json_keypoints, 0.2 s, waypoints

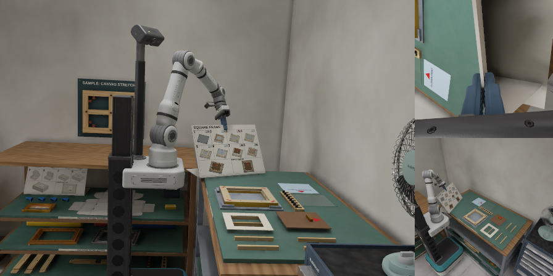R 410 236 267, 17 -46 -87, -30 82 -49, 3. Base. Camera 60 -1975 567, 11 98 -16, 99 -10 5
{"arm": {"points": [389.4, 291.9, 371.9, 412.9, 227.1, 273.0, 406.1, 245.7, 261.9]}, "base": [0.0, 0.0, 0.000]}

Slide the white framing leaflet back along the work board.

{"arm": {"points": [417.3, 284.8, 373.1, 437.3, 219.0, 274.2, 432.3, 235.6, 264.2]}}
